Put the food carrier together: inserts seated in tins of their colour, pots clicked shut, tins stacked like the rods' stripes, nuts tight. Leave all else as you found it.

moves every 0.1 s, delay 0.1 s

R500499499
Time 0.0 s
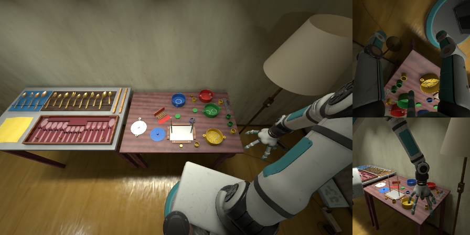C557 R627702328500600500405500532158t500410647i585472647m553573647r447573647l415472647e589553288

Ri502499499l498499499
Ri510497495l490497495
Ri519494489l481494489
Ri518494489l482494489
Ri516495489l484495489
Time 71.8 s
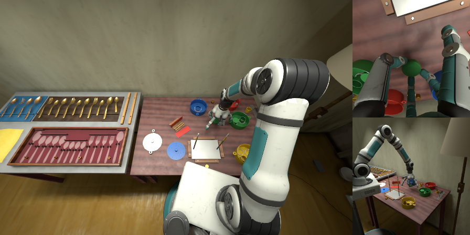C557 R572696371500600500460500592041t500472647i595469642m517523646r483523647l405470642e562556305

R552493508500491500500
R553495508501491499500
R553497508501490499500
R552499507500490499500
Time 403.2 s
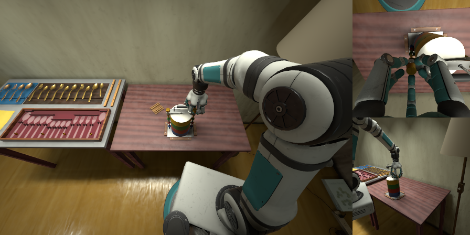C557 R524656362500600500444500583035t500475646i525491646m516521646r486520646l476493646e543539279

R501499499i499501500m499500500
R501499499500499500500t500501500i499501500m499499500r501498500l501500500
R501499499500496500500t500504500i496502500m497496500r502496500l504501500
R501499498500494500500
R501500498500495500500t500504500i495502500m497496500r503496500l504501500
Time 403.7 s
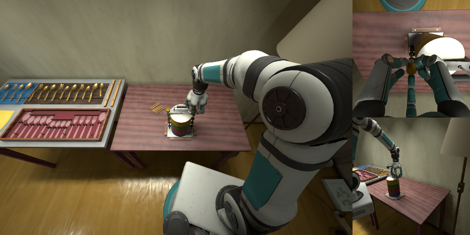C557 R524656362500600500441500581031t500477646i522493647m514519647r487519647l477493646e543539279

Rt500504500i495502500m497495500r503496500l504501500
Rt500504500i495502500r503496500l504501500
R501500498500502500500t500504500i499500500m498495500r503496500l504501500
R501500498501509500500t500499500m498494500r503495500l504501500
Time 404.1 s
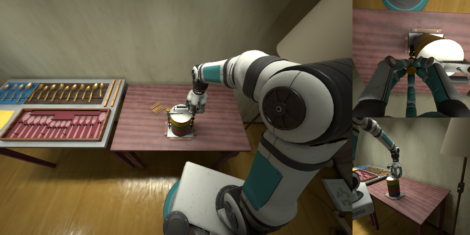C557 R524656362500600500439500579022t500481647i519494647m510516647r489515647l482494646e544539279

R501500498501518500500m500498499r500499499l505501500
R500500498500522500500t500506498i491503496m495494496r504493496l506502497
R500501498500522500500t500515493i480508489m488486489r510485489l516505490
R501500499500522500500t500520489i474510483m484479482r516478482l525507482
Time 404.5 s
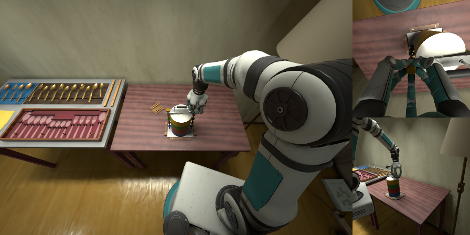C557 R524656362500600500461500592019t500481647i517493647m511513647r491514647l483496647e543539278

R501499499500522500500t500516490i479509486m486482485r513480484l523504485
R501499499500522500500t500517490i477510485m483481484r513477483l525503484
R500499499500521500500t500519488i475512482m481480482r513474480l527502482
R500499499500513500500t500520488i474513481m480480481r513473480l528502481
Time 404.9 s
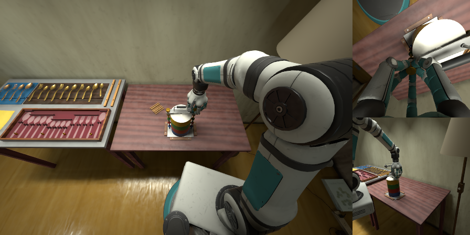C557 R524657362500600500494500600017t500482646i515492646m511511646r494515646l484498646e544539279

R500498499500505500500t500521487i474514481r511473480
Rm480481481l528501481
hold
Rt500516491i480510487m485484487r508478486l522502487
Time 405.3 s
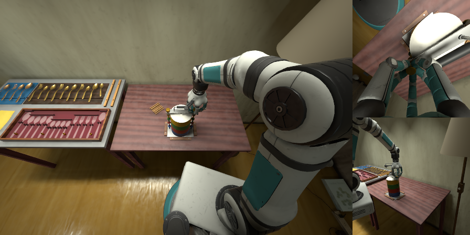C557 R524657362500600500501500600017t500482646i515492646m511511646r494515646l484498646e543539278

Rt500506497i493504496m494495496r503492496l508501496
R501497499500500500500t500499500i500500501m501500500r500501500l500501500
R501498499500499500500i501500500l499500500
R500499499500495500500m500500499r501501499
R500500499500481500500t500500499i500500499m500500499r500501499l500499499
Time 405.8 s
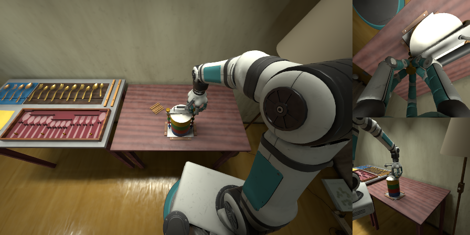C557 R524656362500600500497500600021t500480647i517492647m513513646r493516647l481498647e544539278

R501499499500468500500t500498499i502499499m501502499r499502499l498499499
R501499498500464500500t500494500i506498500m504506500r495506500l494497500
R501499498500466500500t500493500i507499500m503507501r494505501l494496500
R501499499500479500500t500496500i505500500r494503501l496496500
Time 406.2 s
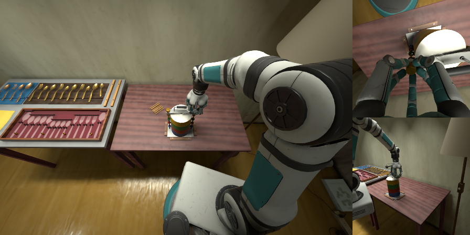C557 R524656362500600500449500586031t500475647i522491646m515517646r489520646l477495646e544539278

Rt500499500i502501500l499498500
Rt500502500m500501500
hold
R501499498500499500500m498499500r500498500l501500500
R501499498500496500500t500504500i497502500m497497500r502495500l504501500
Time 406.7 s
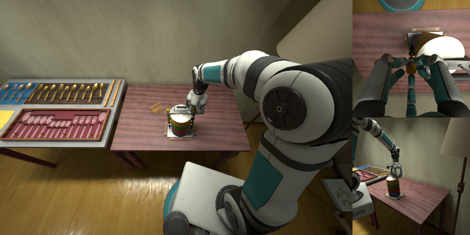C557 R524656362500600500444500583034t500475647i524492646m515520646r486521647l476493646e544539279

R501499498500493500500t500505500
Rt500505500i496501500m497496500r503496500l504501500
Rt500505500i496501500m497496500r504496500l504501500
Rt500505500i496501500m497495500r503496500l504501500
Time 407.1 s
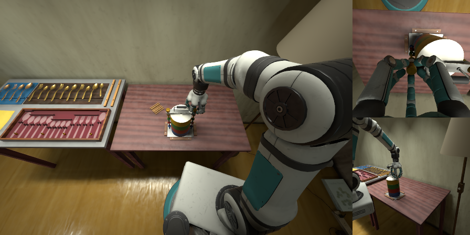C557 R524656362500600500439500579025t500480647i521493646m512517647r488516647l480494646e544539278

R501499499501501500500t500500499i496501500m497495500r503495500l504501500
R501500499501509500500t500499499i496501500m500499499r501499499l504501500
R501500499500518500500i501500500m500500499l505501500
R501500499500522500500t500506498i494503497m495494496r505493496l506502497
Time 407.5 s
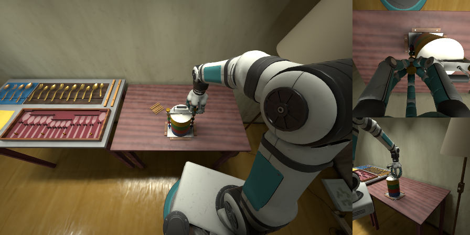C557 R524656362500600500447499585021t500480646i518493647m511515647r490514647l483495647e544538278

R501500499500522500500t500514494i484507490m488484490r511483489l516505490
R500500499500522500500t500520489i474510482m482476481r516475481l525507481
R500499499500522500500t500521487i472511480m481476479r516474479l527506480
R500499498500522500500i474513481m480478480l527504480
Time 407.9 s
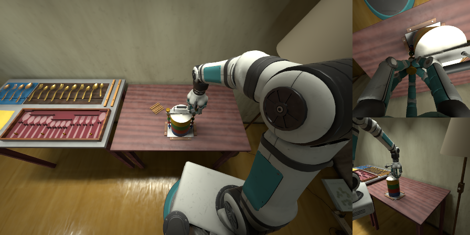C557 R524657362500600500478500598017t500482646i516491646m511511646r494514646l485498646e544539278

R500498498500520500500m480479481r513474480l527503481
R500498499500513500500i476515482m479480481r512473480
R500498499t500521487i476516482r510472480l527502481
hold
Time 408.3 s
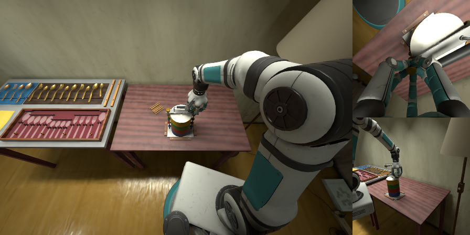C557 R524657362500600500502500600016t500482646i515490645m512511646r496514646l485498646e544539278

hold
Rt500511494i487508492m488490492r506485491l515501492
R500497499t500500499i499500500m500499500r501500500l501500500
R500497499500498500500t500499500i501500500m500501500r500501500l499500500
R500499499500494500500r500501500
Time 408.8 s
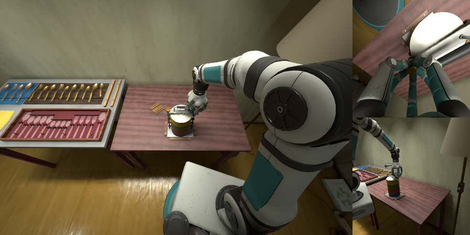C557 R524656362500600500501500600019t500481646i517490646m513512646r494515647l483497647e544538278

R500499499500481500500t500500499i500500499m500500499l500500499
R500499499500468500500t500499499i500500499m501500499r500501499l500500499
R501499499500463500500t500496499i504498499m503503499r497504499l496498499
R501499499500466500500t500494500i507500500m504507500r492507499l493497499
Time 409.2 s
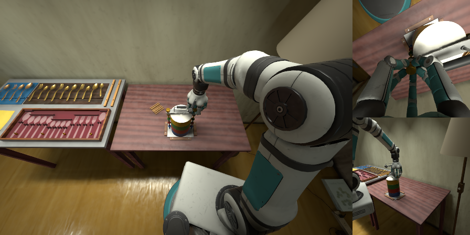C557 R524657362500600500467500594022t500479646i518490646m513513646r494516646l482496646e544539278

R501499499500480500500i508501501m503507501r492505500l493496500
R501499498500493500500t500499501i504502501m501505501r494502501l496497501
Ri501502501l499498501
R500499499
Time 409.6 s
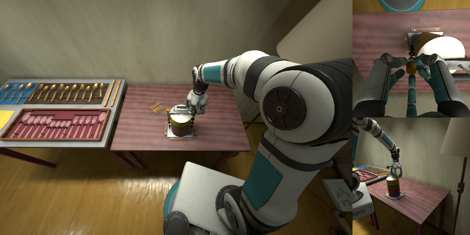C557 R524657362500600500444500583035t500474646i525491646m515520646r486521646l475493646e544539278

R500499499t500501500m499500500r500499500
R501499498501496500500t500504500i496502500m497497500r502496500l504501500
R501499498501493500500t500505500i495502500
R501499498t500505500i495502500m497497500r503496500l505501500
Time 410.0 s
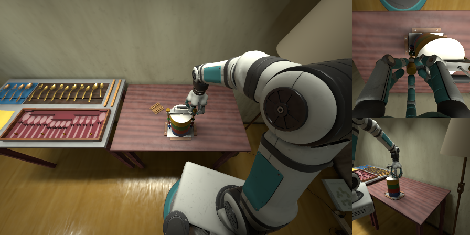C557 R524656362500600501439500579029t500478647i522493647m513519646r487519647l478493647e544538278

R501499498500499500500t500505500i495502500m498496500r503496500l505502500
Rt500505500i500500499m498496500r503496500l505502500
Rt500505500i500500499m498495500r503496500l505502500
R501499499500504500500t500500499m498495500r503495500l505502500
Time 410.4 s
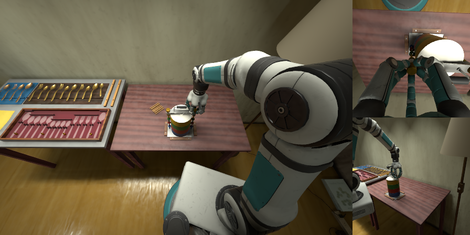C557 R524656362500600500439500579021t500482648i520493647m511517647r489515647l483495647e544538278

R500500499500509500500t500502499m500498499r501498499l501500499
R500500499500511500500t500510495i489504495m493490493r507490493l511503493
R501500498500511500500t500519489i479507487m486483486r513482485l521506485
R501499498500511500500t500524485i473509482m481477480r516476480l528508480
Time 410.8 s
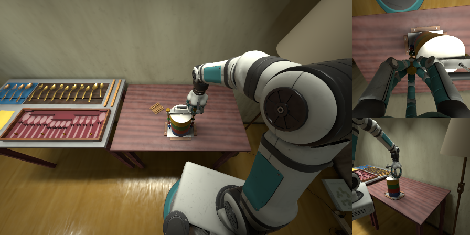C557 R524657362500600500451500587018t500483647i518494645m511514646r491513646l485496646e544538278

R500499498500511500500
R500498499500511500500i475508483r515477481l526507482
R500498499500511500500m481479481l526506482
R500498499500511500500t500522486r514477481
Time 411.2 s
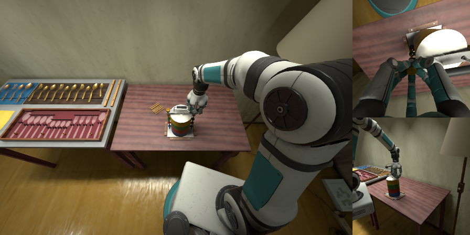C557 R524657362500600500467500594017t500484647i517493645m512513646r493513646l485496645e544539278

R500498499500511500500
R500498499500512500500
R500498498500512500500i476511483r511475481l526505482
R500498498501511500500m480480482l526504483
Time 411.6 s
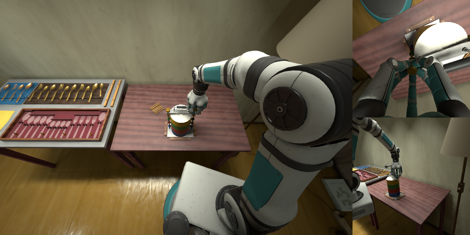C557 R524657362500600500483500599017t500484647i517492645m512513645r494514646l486497645e543538278

R500498499500512500500
R500498499500512500500i476512483m479481482r509474482l526503483
R500498499500511501500
R499498499500507501500
